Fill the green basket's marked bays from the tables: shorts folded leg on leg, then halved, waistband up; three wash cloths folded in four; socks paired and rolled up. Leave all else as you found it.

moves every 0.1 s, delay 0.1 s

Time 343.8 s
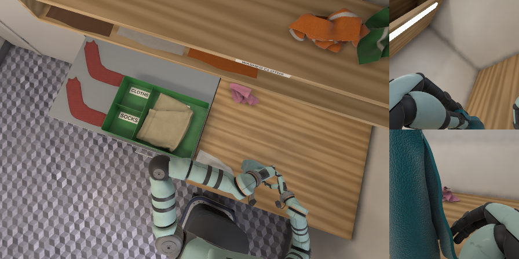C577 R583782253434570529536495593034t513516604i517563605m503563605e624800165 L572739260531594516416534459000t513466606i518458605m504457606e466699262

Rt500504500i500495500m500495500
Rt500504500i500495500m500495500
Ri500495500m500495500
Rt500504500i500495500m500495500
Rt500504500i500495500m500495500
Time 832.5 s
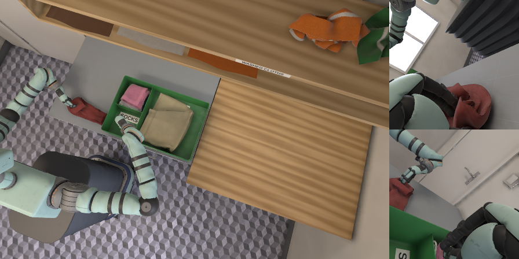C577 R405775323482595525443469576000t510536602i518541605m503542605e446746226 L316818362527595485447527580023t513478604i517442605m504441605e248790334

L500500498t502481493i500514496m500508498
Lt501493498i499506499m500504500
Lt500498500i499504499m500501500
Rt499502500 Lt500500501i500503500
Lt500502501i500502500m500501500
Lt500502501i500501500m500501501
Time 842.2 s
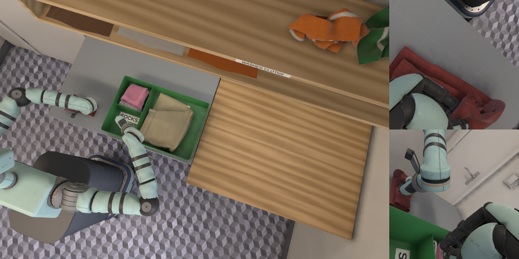C577 R405775323482595525443469576000t510536602i518541605m503542606e446746226 L325809356411525539477403508001t513469604i518454605m503454604e292749347

L505501497498500494500t504470485
L504501497498500493500
L504501498497500491500
L503501498497500490500t504470484i498519490
L503501497497500491500m501509495
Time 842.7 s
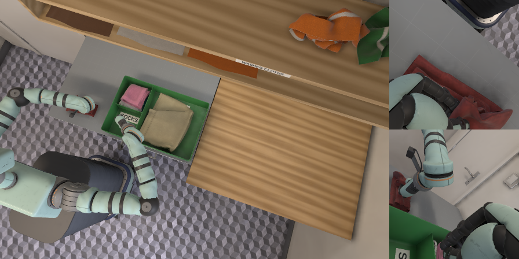C577 R405775323482595525443469576000t510536602i518541605m503542606e446746226 L328811355416539537463408513001t513468604i518454605m503454604e288752348

L503501498497500491500
L503502498497500492500
L502502498497500493500e492512499
hold
hold
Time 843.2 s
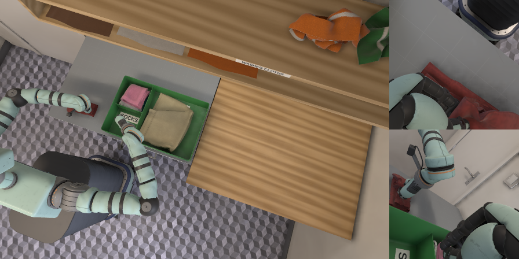C577 R405775323482595525443469576000t510536602i518541605m503542606e446746226 L331813354422553535450415518001t513468604i518454605m505454604e283757349

R499499499
L499498499
L499498499500500499500
hold
hold
L499499499498500494500t504471485m499509496
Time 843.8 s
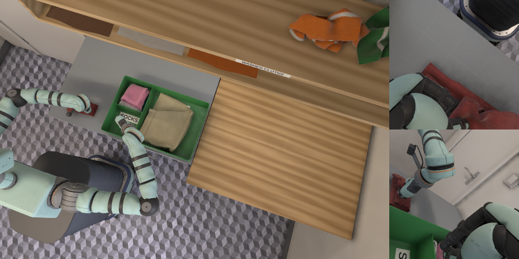C577 R405775323482595525443469576000t510536602i518541605m503542606e446746226 L331813354423553535450415518001t513468604i518454605m505454604e282757349

L500498499496500488500t502479491i499513494m499505498
L500498499495500486500t500495497i499502498m499498499
L499498499495500486500t500505500i499495500m500494500
L499498500495500486500t500506500i499494500
L500498500496500486500t500506501m500496501
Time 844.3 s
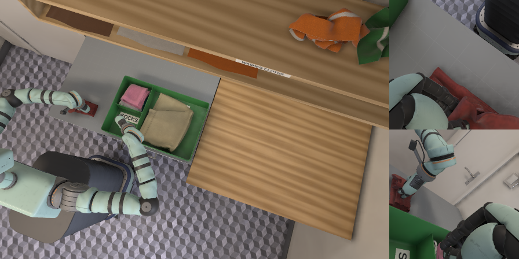C577 R405775323482595525443469576000t510536602i518541605m503542606e446746226 L331813354435570530434428524006t513469604i518451605m504451605e273761350

L499499499497500491500m500499500
L499499499t500501500
Lt500499500i500501500
hold
hold
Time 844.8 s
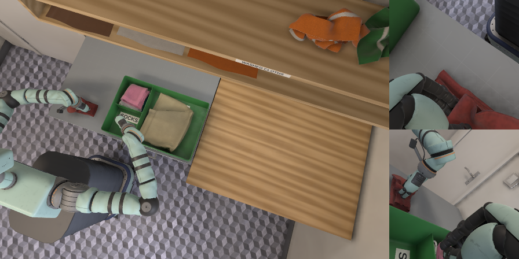C577 R405775323482595525443469576000t510536602i518541605m503542606e446746225 L332814354445579527426439527014t513474604i518447605m504448605e267765349

hold
L499498499498500494500t500506500i500494500m500494500
L500498499496500487500t500510500i500490500m500490500
L500499499495500485500e480519493
L500499499495500485500
L500499499495500485500
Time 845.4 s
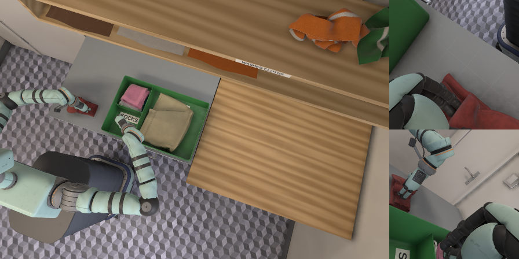C577 R405775323482595525443469576000t510536602i518541605m503542606e446746225 L333814353458588522417452530029t513482605i518440605m504439605e261770348

L500498499495500485500
L500498499495500485500
L500499499495500486500
L499500499497500492500
hold
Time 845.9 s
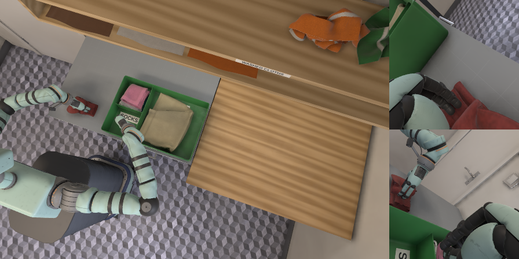C577 R405775323482595525443469576000t510536602i518541605m503542606e446746225 L334814353482597514408478533033t513484605i518438605m504438605e251778343

hold
hold
hold
hold
hold
L498499500498500495500
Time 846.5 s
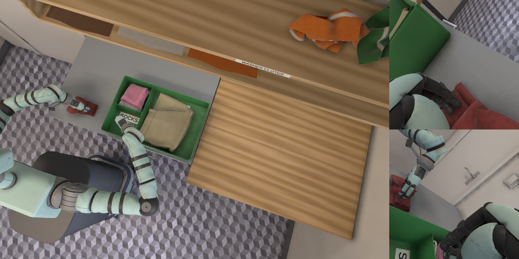C577 R405775323482595525443469576000t510536602i518541605m503542606e446746226 L335814353486598512407482533033t513484605i518438605m504438605e250779342

L498499500497500491500
L498499500497500490500
L498500500497500490500
L497500500497499491500
L498500500497499491500
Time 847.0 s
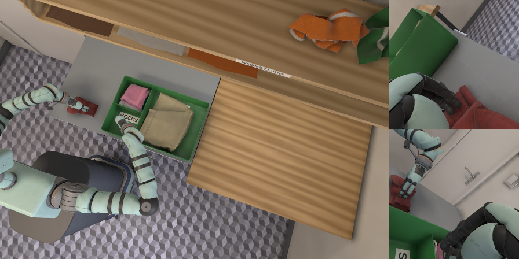C577 R405775323482595525443469576000t510536602i518541605m503542606e446746225 L334815353502600507406499534033t513484605i518438605m504438605e245784339

L498500499496500490500e494515488
L498500499497500491500
L498500500499500494500
hold
hold
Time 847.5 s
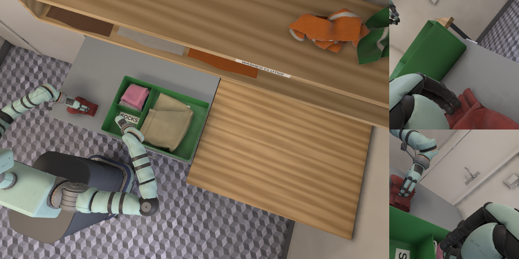C577 R405775323482595525443469576000t510536602i518541605m503542606e446746226 L334815353516599502407514533033t513484605i518438605m504438605e242790333

hold
hold
L499495499499501499500
L498492500498501497500
L498491500499500497500
L498491499499500497500
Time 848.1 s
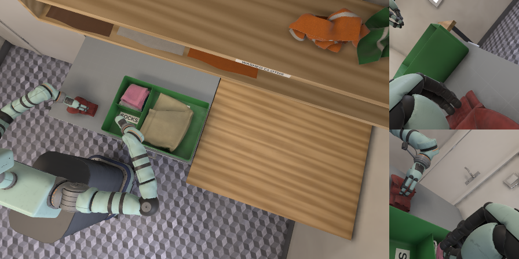C577 R405775323482595525443469576000t510536602i518541605m503542606e446746226 L334813353518598501407517533033t513484605i518438605m504438605e241789333

L498491500499501497500
L498491500499501497500
L498491500499500496500
L498491500499500496500
hold
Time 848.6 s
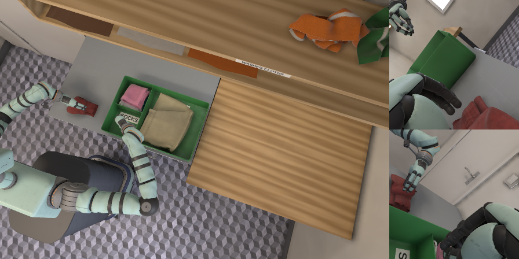C577 R405775323482595525443469576000t510536602i518541605m503542606e446746226 L334809353524597499409523534033t513484605i518438605m504438605e240789333

L499497499
hold
hold
L497493500500501500500t500503500i500497500m500497500
L495487501500502499500t500508500i500492500m500492500
Rm500499500 L493485501500502499500t500513500i500487500m500487500
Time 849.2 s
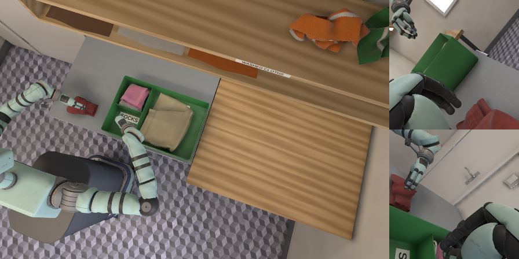C577 R405775323482595525443469576000t510536602i518541605m503542606e446746226 L333807353525597498409524534034t513484605i518437605m504437605e239788333

L491485502501502499500t500511500i500489500m500489500
Rm500498499 L490487503501502499500
L490489503500502499500
L489492504500503499500
L488494505501504499500
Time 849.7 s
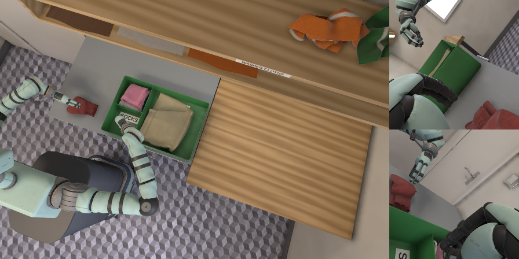C577 R405775323482595525443469576000t510536602i518541605m503542606e446746226 L328800355527596498411526539061t513497605i518424605m504424605e236784335

L487495505501505500500
L486496506500505500500
L487497506500504500500
L488498505501504500500
L492498503
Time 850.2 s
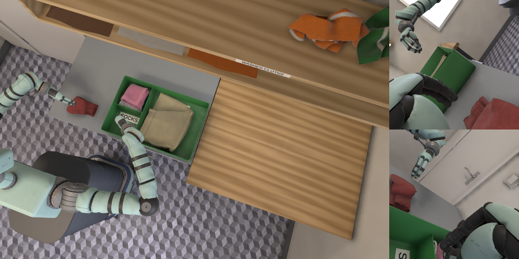C577 R405775323482595525443469576000t510536602i518541605m503542606e446746226 L322798358528596496415526545061t513497605i518424605m504424605e232781336

hold
hold
hold
L498502501t500498500m500501500
L495506503t500492500i500505500m500503500
L494508504499500500500t500498500i500502500m500502500
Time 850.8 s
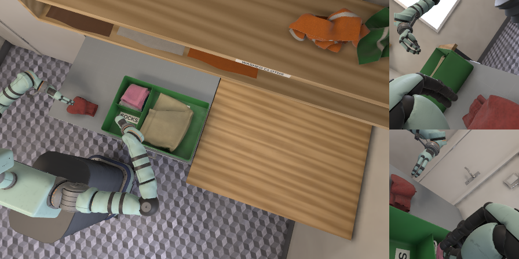C577 R405775323482595525443469576000t510536602i518541605m503542606e446746226 L320799360527596497416526548061t513497605i518424605m504424605e232781336

L494509504t500495500i500504500m500503500
L495509504t501484499i500511500m500507500
Rt499502500 L496509503500499500500t500497500i500502500m500501500
L496510502t500505500i500498500m500499500
L497511501i500495500m500498500
